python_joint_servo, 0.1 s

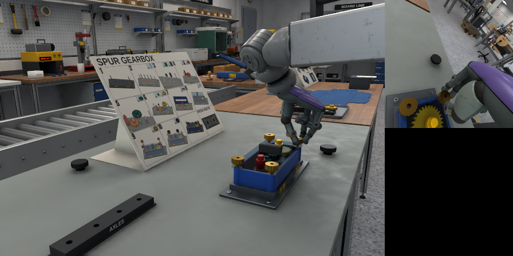R joints 3 84 219 -35 -98 111, 713 -146 923, 0 0 -100, -41 -91 0, 11, tips 7 34 120, 25 62 123, 5 58 121, -8 28 67, -17 30 58. Torso joints 692. Base. Camera 304 483 1137, 77 -59 -25, -62 -79 -2
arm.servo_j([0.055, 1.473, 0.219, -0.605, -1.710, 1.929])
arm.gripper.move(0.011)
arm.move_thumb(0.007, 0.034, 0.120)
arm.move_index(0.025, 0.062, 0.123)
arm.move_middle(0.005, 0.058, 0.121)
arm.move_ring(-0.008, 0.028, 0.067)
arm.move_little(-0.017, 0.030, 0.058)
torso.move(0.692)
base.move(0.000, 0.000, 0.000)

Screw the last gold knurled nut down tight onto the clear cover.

arm.servo_j([0.054, 1.473, 0.209, -0.618, -1.656, 1.860])
arm.gripper.move(0.000)
arm.move_thumb(0.024, 0.057, 0.110)
arm.move_index(0.021, 0.046, 0.118)
arm.move_middle(0.005, 0.050, 0.118)
arm.move_ring(-0.008, 0.028, 0.064)
arm.move_little(-0.016, 0.030, 0.058)
